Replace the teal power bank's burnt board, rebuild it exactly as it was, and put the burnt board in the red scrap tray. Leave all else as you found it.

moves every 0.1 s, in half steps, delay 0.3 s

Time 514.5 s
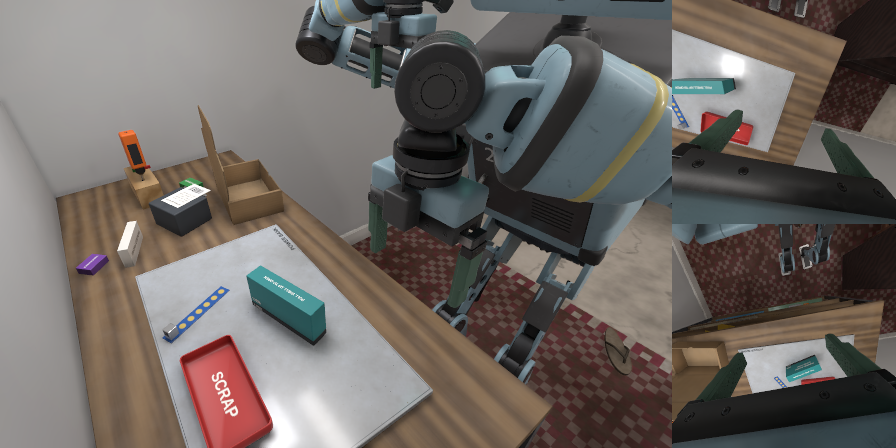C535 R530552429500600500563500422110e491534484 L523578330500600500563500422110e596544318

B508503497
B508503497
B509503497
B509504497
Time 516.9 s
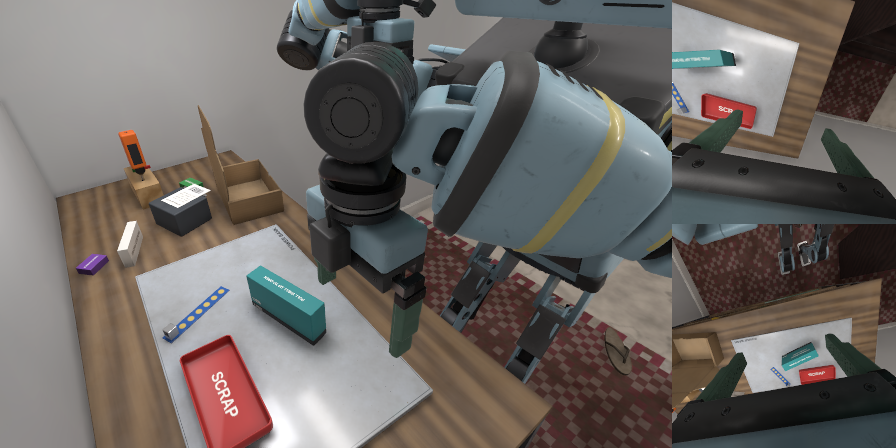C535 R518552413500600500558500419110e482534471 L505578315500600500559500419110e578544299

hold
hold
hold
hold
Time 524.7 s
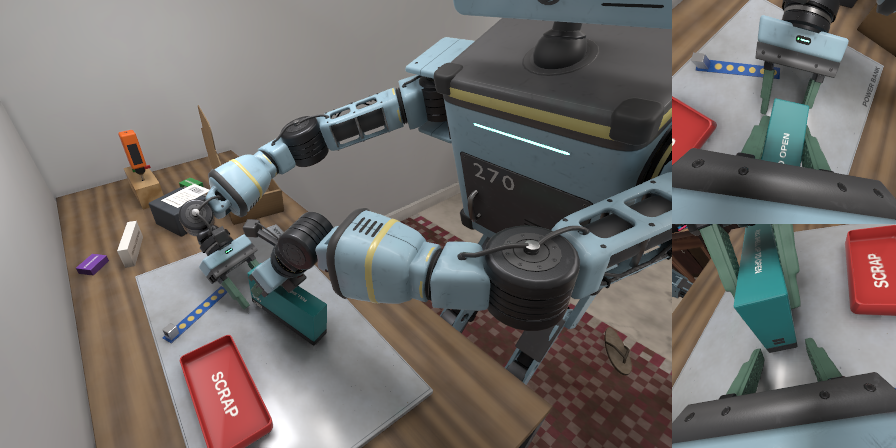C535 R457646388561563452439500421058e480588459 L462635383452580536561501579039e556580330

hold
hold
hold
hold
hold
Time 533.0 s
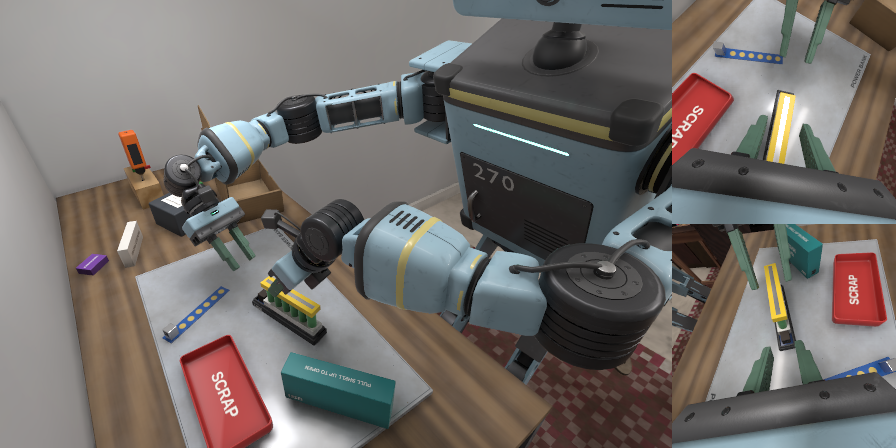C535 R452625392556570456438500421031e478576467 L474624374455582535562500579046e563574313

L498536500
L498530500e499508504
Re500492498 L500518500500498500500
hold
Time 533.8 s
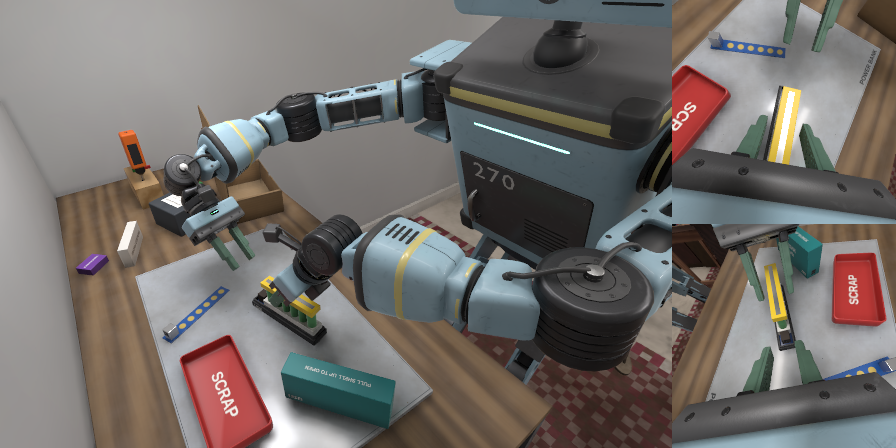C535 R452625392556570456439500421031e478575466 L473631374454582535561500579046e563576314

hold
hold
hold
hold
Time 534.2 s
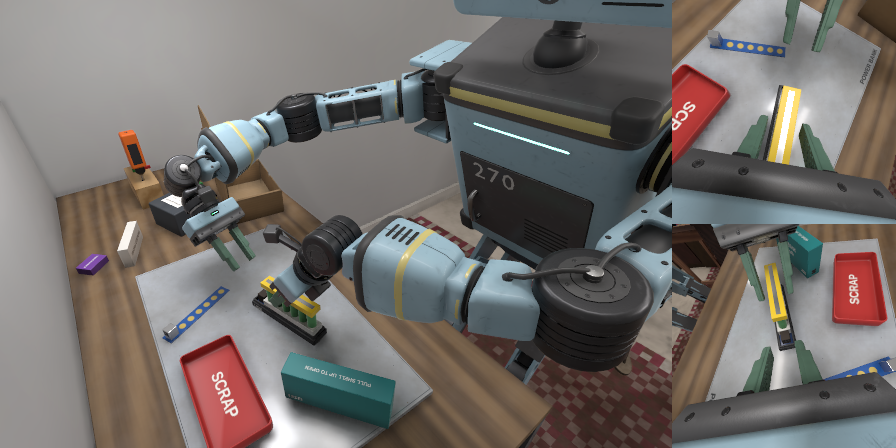C535 R452625392556570456438500421031e478575466 L473632374454582535561500579030e563576314

hold
hold
L500500500500500500490
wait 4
L500482500
L500462500
L500452500
R504500497 L504452501
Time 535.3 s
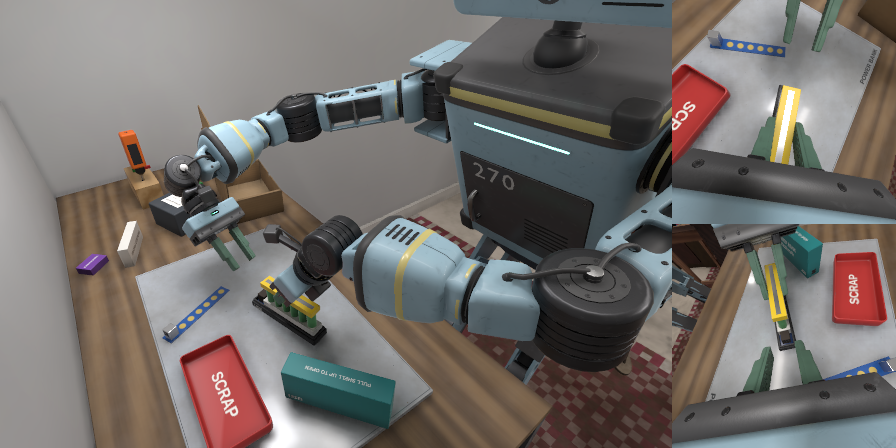C535 R451626392556570456438500421031e478575467 L473630374454582535561500579024e563576314

R520500484497500496500 L527458503
R540500471495500493500 L556460507
R563498453492500489500 L579456509
R578496438490500488500 L589450511500502500500
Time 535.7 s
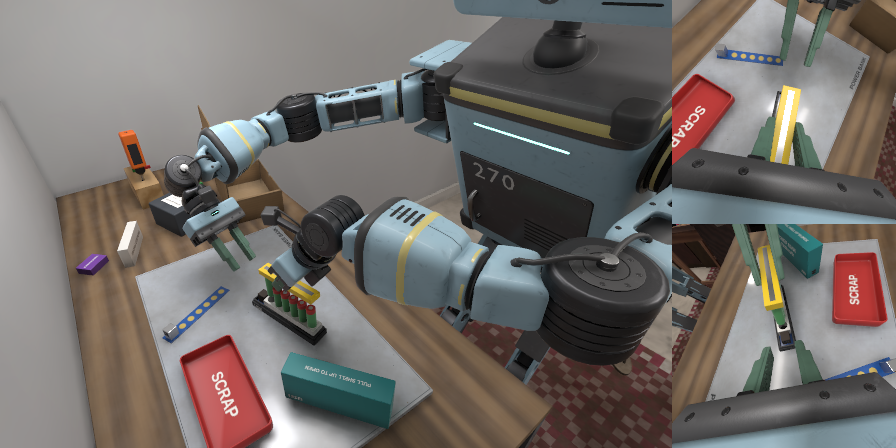C535 R453625391557569455438500421031e478575467 L475621374454582535561500579024e564570311

R588496432489500486500 L593448512
R584496437490500488500 L593450510
R566496450492500489500e501512492 L593450512
R545498466494500491500e500506490 L593450512
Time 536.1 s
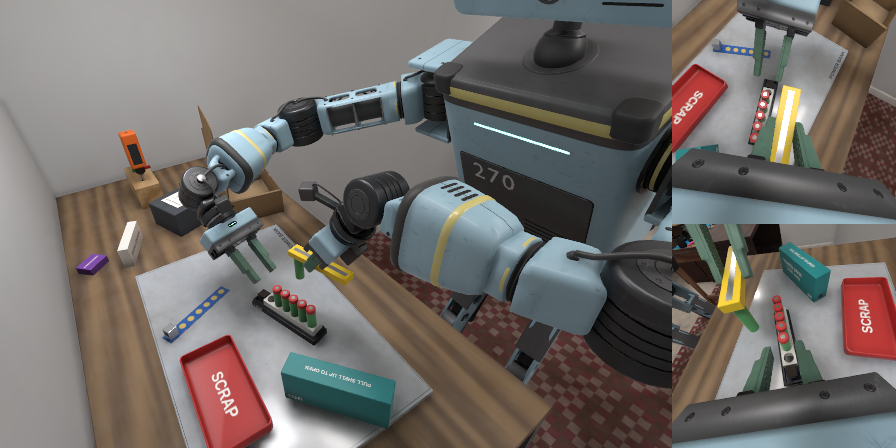C535 R469625379562561451439500421031e479579467 L494611376454582535561501579024e571564301

R521498482 L589450511
L583452510e530464476
L566464509e524470484
L546474506e515478491
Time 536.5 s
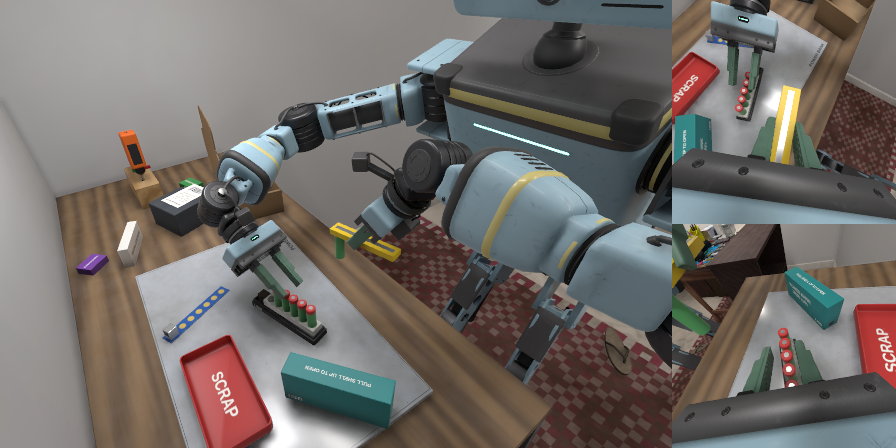C535 R479624371566555449439500421031e479581465 L513600379454582535561501579024e579557294

L523486504
hold
hold
hold
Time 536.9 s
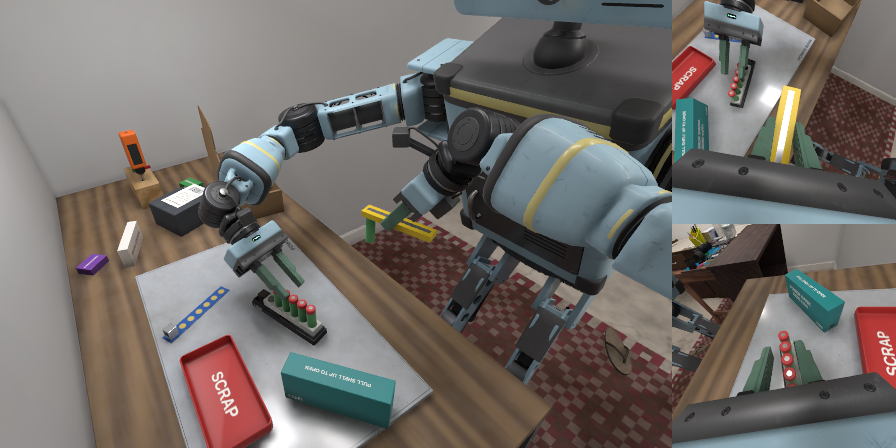C535 R479624371566555449439501421031e479581465 L524594380455582535561500579024e582552292

hold
R500516500
R498532500498500500500
R498544502
R496546503
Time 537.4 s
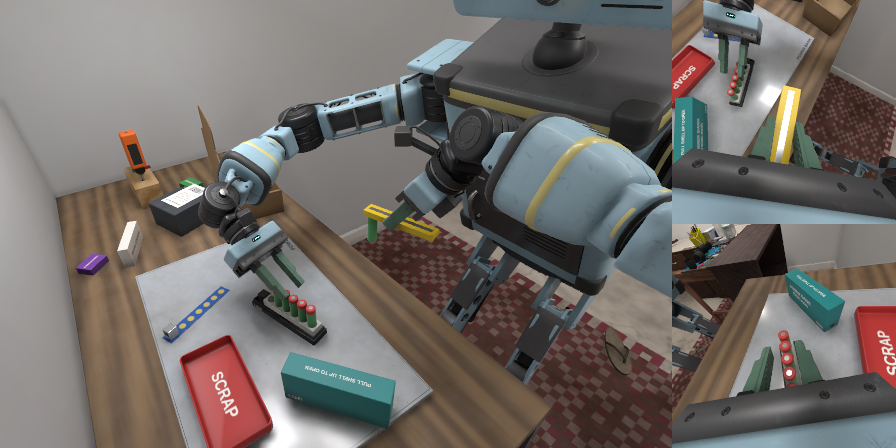C535 R479624371566555449439500421031e479582465 L524594380455582535561500579024e582552292

R498542502500498502500
R498532500
R498518500
hold
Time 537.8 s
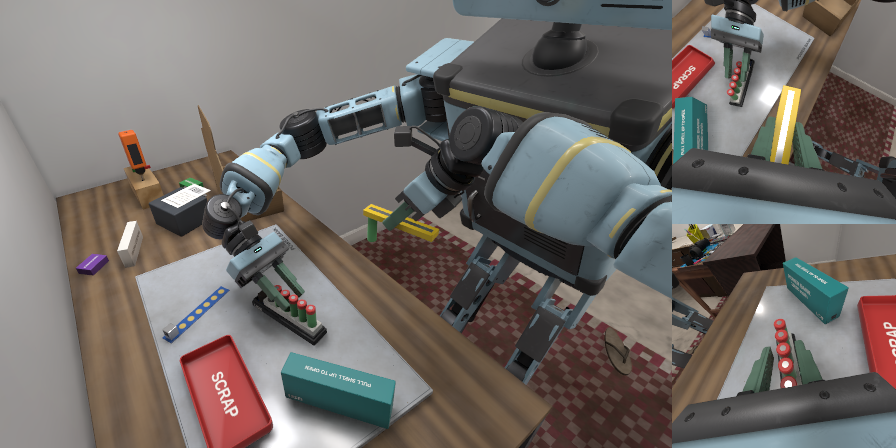C535 R478634371566555448439500421031e480586464 L524594380455582535561500579024e582552292

hold
R502500500500500500482
hold
hold
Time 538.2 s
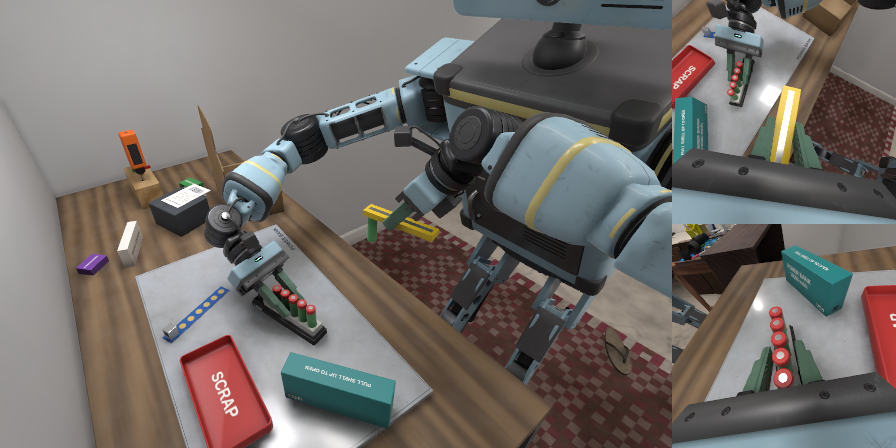C535 R478637371566555449439499421031e480587463 L524594380455582535561500579024e582552292

hold
hold
R500500500500500500493
R500500500500500500504
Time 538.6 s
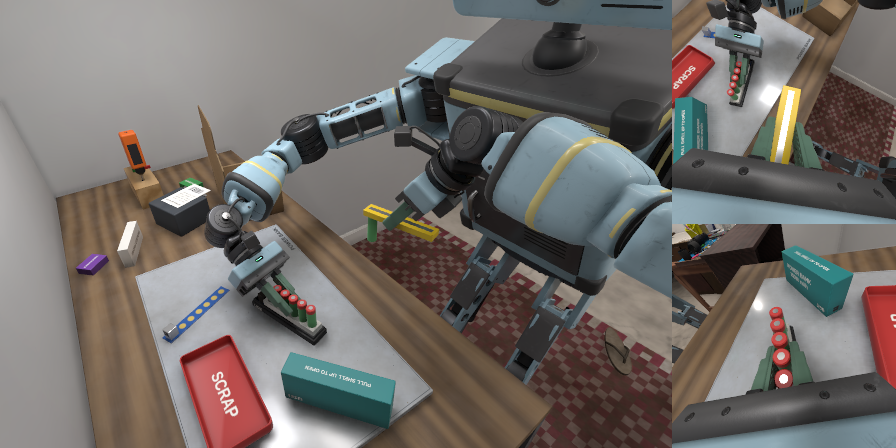C535 R478637371566555449439499421018e480587463 L524594380455582535561500579024e582552292

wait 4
R500478500
R500456500
R498444500
R500444502
R503438506e493468516
R507436515e495466527
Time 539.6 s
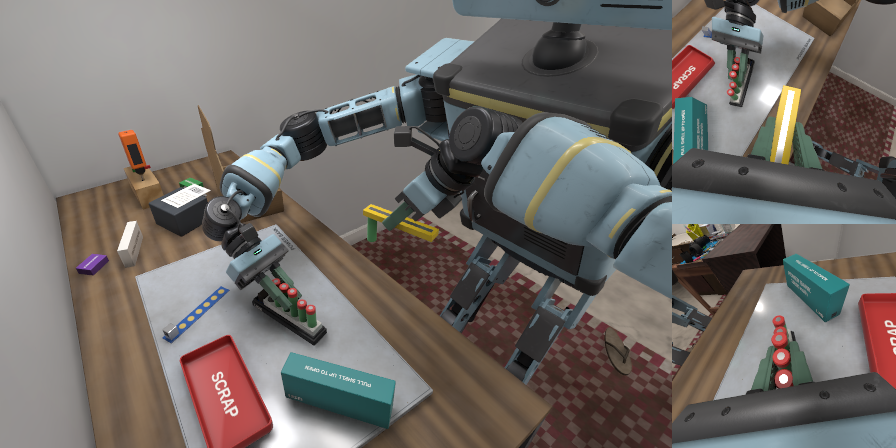C535 R478630371566555449439499421018e479584465 L524594380455582535561500579024e582552292

R520454543e502474557
R532484569e510488580
R529524564e514504567
R519556539e512520534
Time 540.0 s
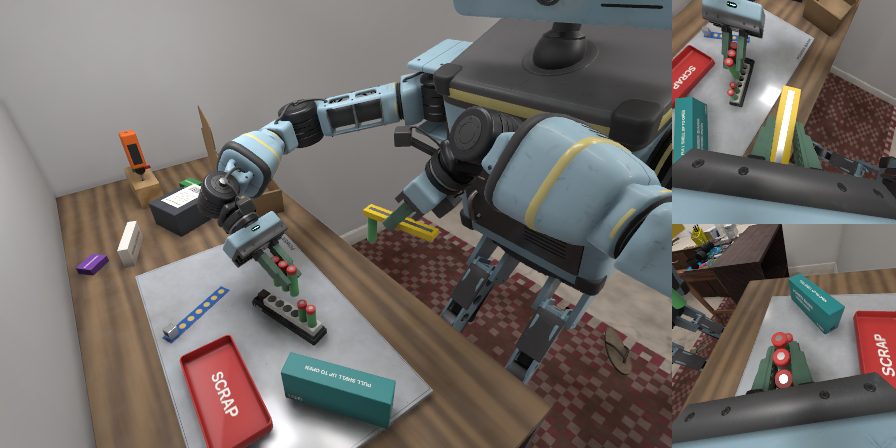C535 R480618375566556449439499421018e479578472 L524594380455582535561500579024e583552292

R509576515e509532507
R503578506e507532493
R500566500e504526487
R500552500e502520489
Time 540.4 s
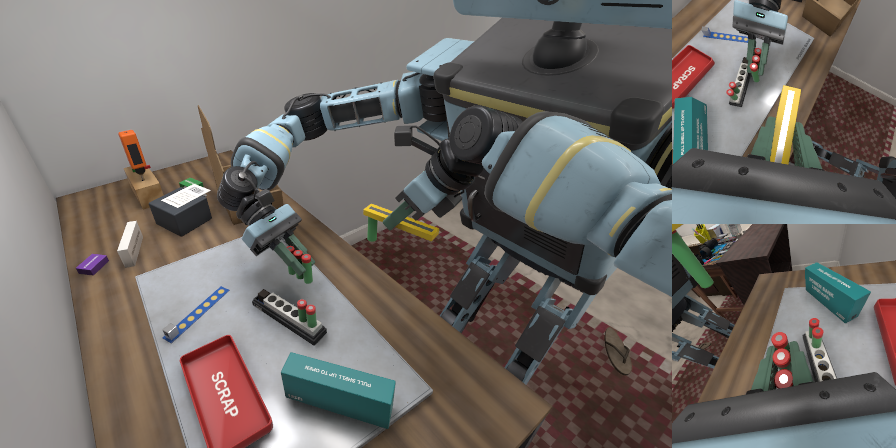C535 R485628385566555449439499421018e481581481 L524594380455582535561500579024e583552292

R500534500
R500518500
R500508500
R500504500500500500513
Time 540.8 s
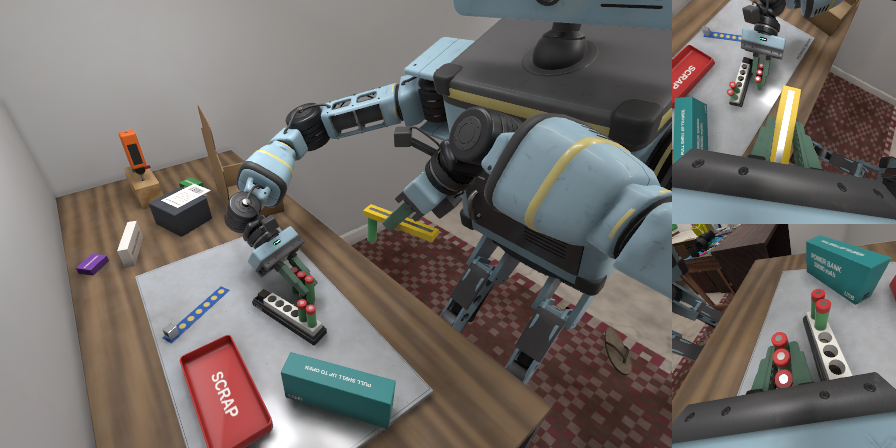C535 R485639385566555449439499421018e482586478 L524594380455582535561500579024e582552292

hold
hold
hold
hold
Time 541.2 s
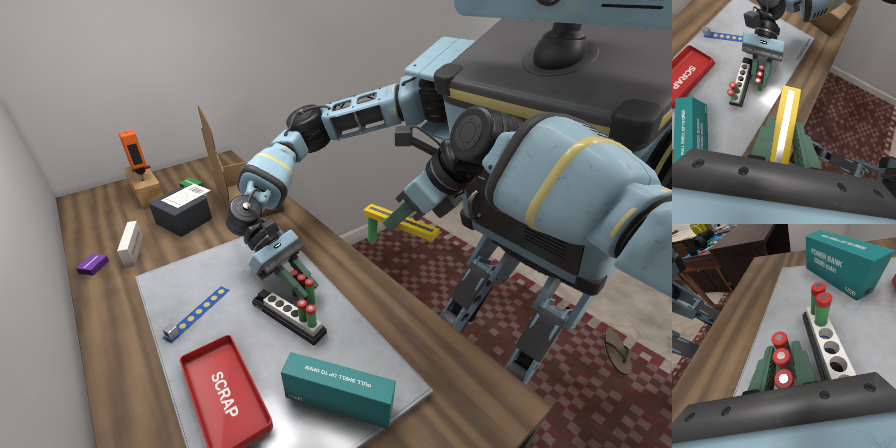C535 R485640385566555449439499421031e482587478 L524594380455582535561500579024e582552292

hold
R500470500
R500440500
R500424500
R501432496
R503456471
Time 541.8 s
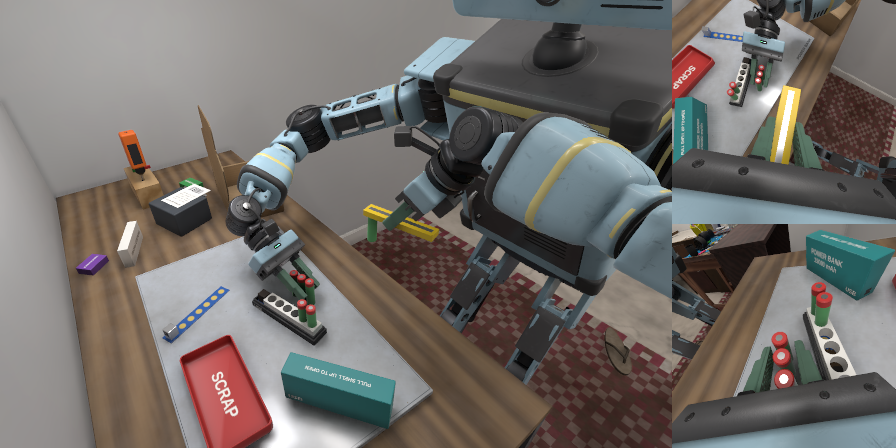C535 R485636385566555449439499421031e482584480 L524594380455582535561500579024e582552292

R505484444
R507496424e489502435
R508498419e492500428
R507498434
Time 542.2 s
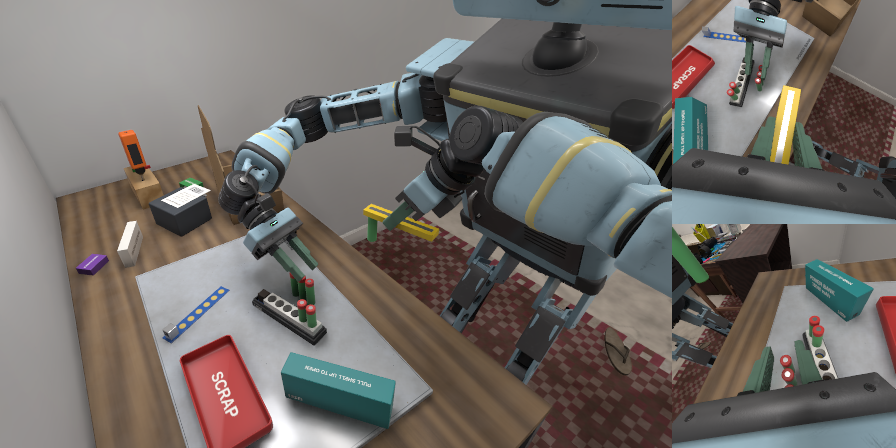C535 R485625381566555449439499420031e480581476 L524594380455582535561500579024e582552292

R504498455
R502500479500502500500
R501500494
hold
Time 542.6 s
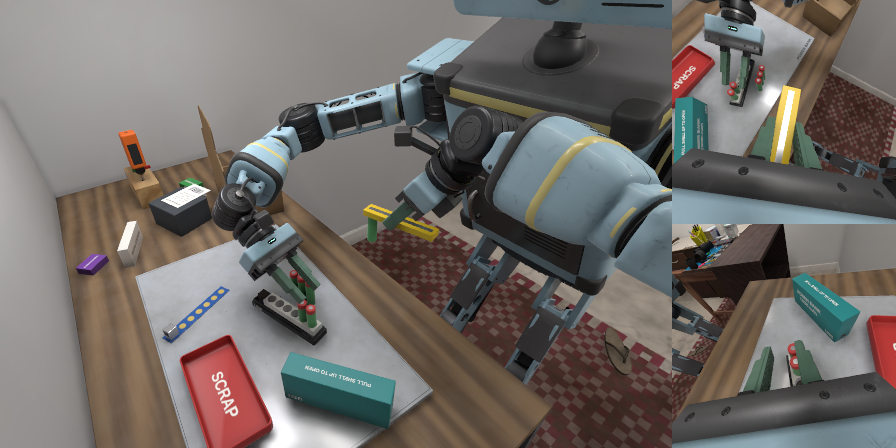C535 R487624366566555449440500420031e479582463 L524594380455582535561500579024e583552292

hold
hold
R500518500
R498536502
R500542502
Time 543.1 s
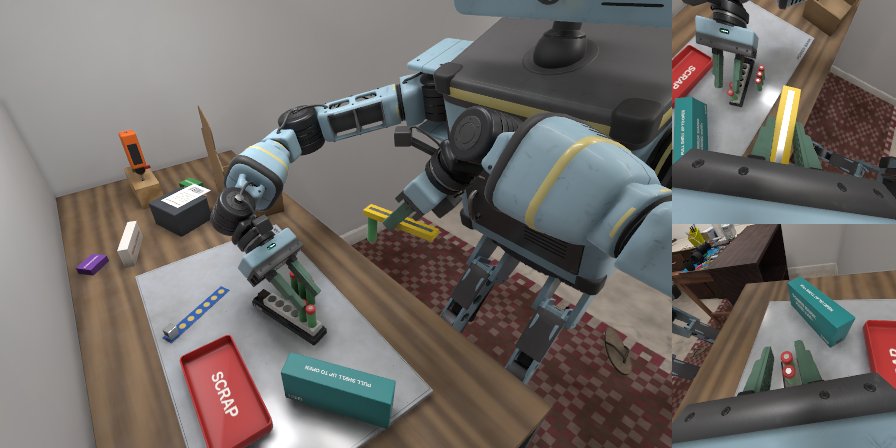C535 R487624364566555449439500421031e479582463 L524594380455582535561500579024e583552292

R498536500
R500522500
hold
hold
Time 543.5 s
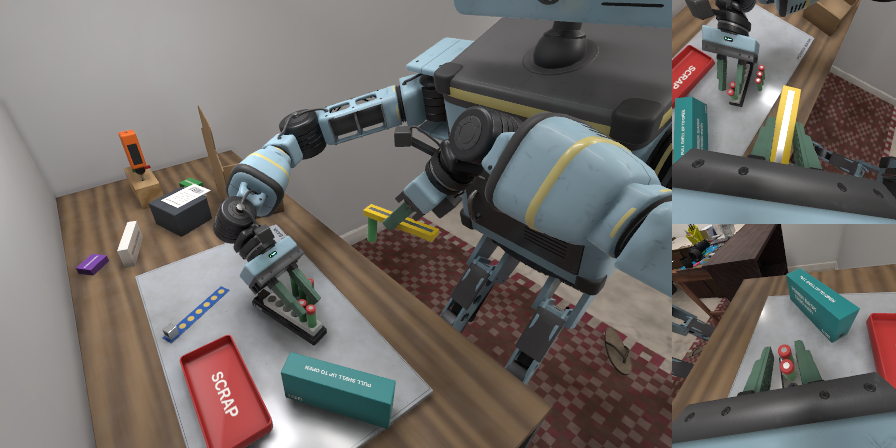C535 R487631365566555449439500421031e480585462 L524594380455582535561500579024e583552292

R500500500500500500483
hold
hold
hold
